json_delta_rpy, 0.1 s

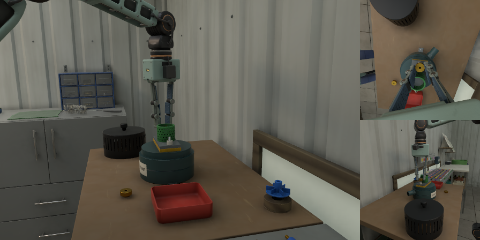R 560 235 153, 0 0 -100, 92 39 0, 27. Camera 409 -653 326, 22 96 -19, 97 -23 -2

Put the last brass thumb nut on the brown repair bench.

{"arm": {"position": {"x": 0.0, "y": 0.0, "z": 8.8}, "grip": 0.16}}
